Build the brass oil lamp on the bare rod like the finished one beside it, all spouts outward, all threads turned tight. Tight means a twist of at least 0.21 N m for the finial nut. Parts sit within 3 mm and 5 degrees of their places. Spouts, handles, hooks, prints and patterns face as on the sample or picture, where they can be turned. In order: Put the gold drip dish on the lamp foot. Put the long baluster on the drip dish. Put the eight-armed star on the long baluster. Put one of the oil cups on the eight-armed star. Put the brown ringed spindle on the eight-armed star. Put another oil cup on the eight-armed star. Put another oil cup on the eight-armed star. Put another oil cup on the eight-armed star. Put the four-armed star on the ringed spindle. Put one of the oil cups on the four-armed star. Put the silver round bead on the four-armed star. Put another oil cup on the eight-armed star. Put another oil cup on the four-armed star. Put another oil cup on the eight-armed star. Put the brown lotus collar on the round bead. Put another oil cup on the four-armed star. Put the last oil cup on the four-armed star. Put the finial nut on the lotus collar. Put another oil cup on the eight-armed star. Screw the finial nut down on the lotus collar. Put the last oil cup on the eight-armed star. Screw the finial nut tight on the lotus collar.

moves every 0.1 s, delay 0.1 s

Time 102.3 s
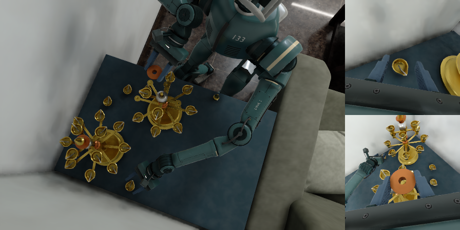C579 R489684318447565445428501570047e472656410 L457763225427553457449499586054e566719274

R510520473
R504518487
R500510497500499500500
hold
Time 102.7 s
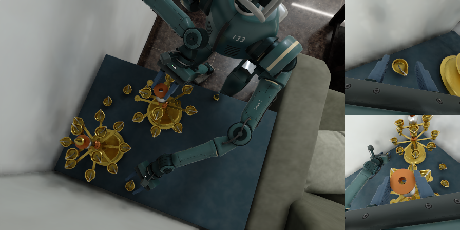C579 R492692308447564445428501570047e475658396 L457763225427553457449499586054e566719274

R500499500
hold
R500502500 L499502499500499500500
R500508500 L497508498
R499514500e498502499 L495515497499499500500
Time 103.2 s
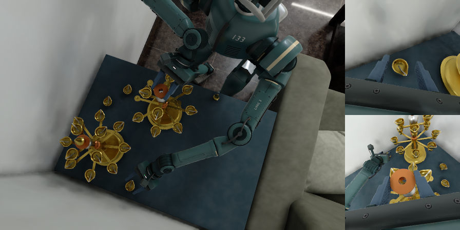C579 R493692308448564444428501569047e475659396 L456763225427552456448499586054e565719275

R500518500e498503499 L494518496
R500518501 L494517496500499500500
R500515500 L494514496
R500512500 L495512497
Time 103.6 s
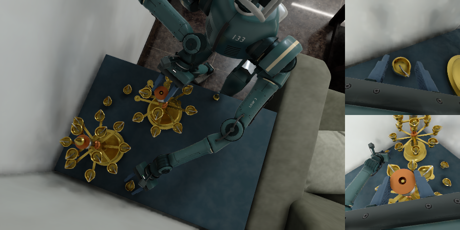C579 R492700308447564444428501569047e474661395 L454770223427552455447499585054e558724282

L497507499
L500503500
hold
R500500500
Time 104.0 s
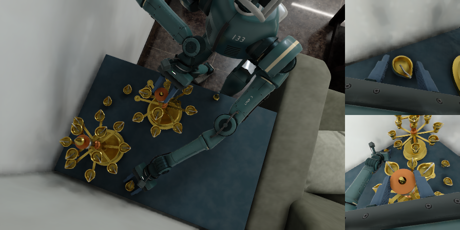C579 R492702308448565445428501569047e473661395 L453773223427552455447499585054e556725284

R500500500500500500516 L500500500500500500460
L500499500500500500460
L500499500500500500460
L500500500500500500460
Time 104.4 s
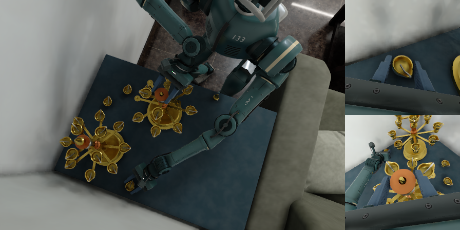C579 R492702308448565444428501569059e473661395 L453773223428552455447499585040e556725284

hold
hold
R501499502 L499497500
R505494506 L500488500
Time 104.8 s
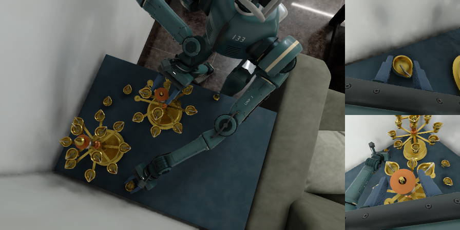C579 R492702308448565445428501569063e473661395 L453773222428552455447499585039e556725284

R510488512 L501477502
R511487518502499498500 L507470507
R509489523504497497500 L512467514
R504496527505496496500 L517466520500502500500
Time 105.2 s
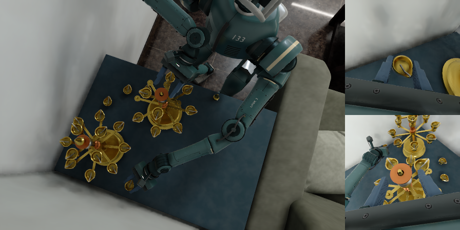C579 R497697315450567445426501568063e473659400 L455761226428552455447499585039e565717275

R494508531507495494500 L522465528500506500500
R484520532509494492500 L527464536500511500500e546476477
R474532529511492491500e474526535 L530465542501519500500e550473481
R467539524513491491491 L532466545501526499500
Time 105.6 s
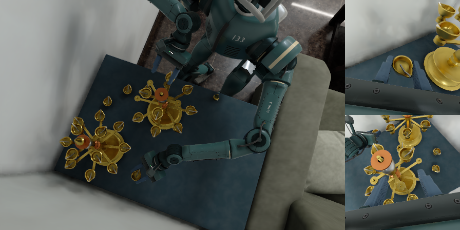C579 R491705329464579450420501560063e464667413 L467746240421552467462500592039e585707265

R463543516514491491500 L533463545501528500500
R461545508515491491500 L533463544501528500500
R461544503515491492500 L531459541500528500500
R461545502514491493500 L531455540500529500500
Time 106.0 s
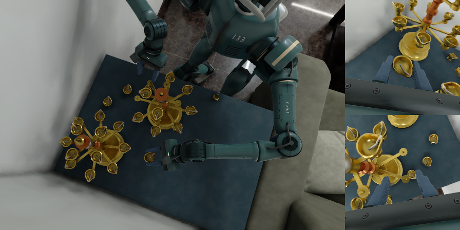C579 R476722333479590463414501550054e457677421 L480732256415553497496500600039e600700262

R462545502514491494500 L530454540500529500500
R463546503515491494500 L530453541501528501500
R465548504515491494500 L529455545501528501500
R469547505514492495500e499516482 L527461549500528501500
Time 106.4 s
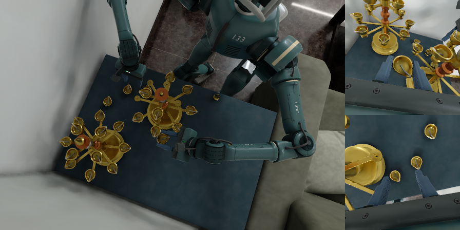C579 R460742334493598481408501538054e454689419 L494712274421553531536500593039e610700262

R475546504513492496500e500517482 L525468555500529501500
R482540503510494497500e500518483 L523478558501527500500
R490531502506497499500e500514490 L519493555501523500500
R496519501e500508496 L515507545501518501500
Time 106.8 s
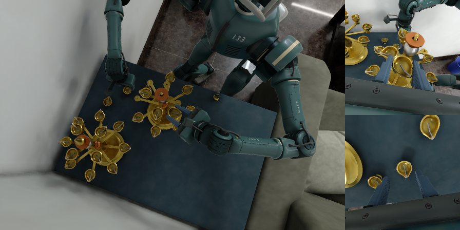C579 R450761336501600499404501529054e454698410 L505702300441553560572501570039e609698262

R499509500e500504500 L509515527501511501500
L503515511
R500499500500499500500 L501509504
L500502500500500500500
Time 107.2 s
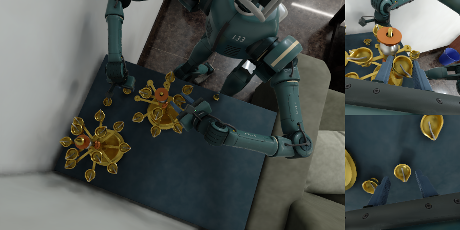C579 R449764336501600499404501528054e454699410 L508707307446552566578501563039e609701262

R500499500500500500500
hold
L500500500
hold
R500506500 L500503500
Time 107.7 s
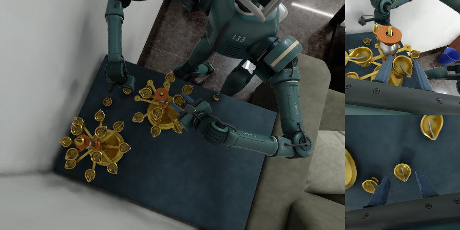C579 R449764336501600499404501528054e454699410 L508707307447552566578501562039e609701262

R500513500 L500508500
R500518500 L500510500500501500500
R500518500 L500510501
R500516500 L500507501
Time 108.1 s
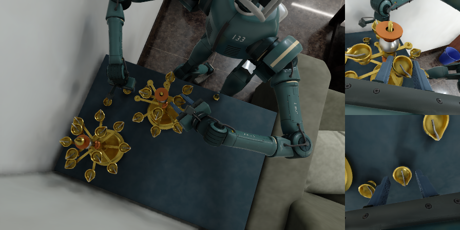C579 R449769336501600499404501528054e454701409 L508710307447552567579501562039e609702262

R500514500
R500509500
hold
hold
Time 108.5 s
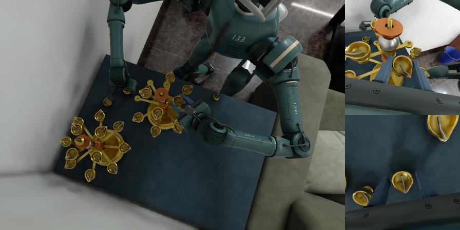C579 R449774336500600499404501528054e454704409 L508712307447552567579501562039e609703262

R500500500500500500460 L500500500500500500515
R500500500500500500460
R500500500500500500460
R500500500500500500460
R500500500500500500490
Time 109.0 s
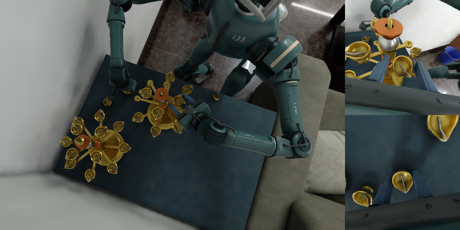C579 R449774336500600499404501528041e454704409 L508712307447552567579501562054e609703262

R500500500500500500490
R500500500500500500490
R500493500 L502494497
R501483500 L505486493
R504469499 L514480491500502499500
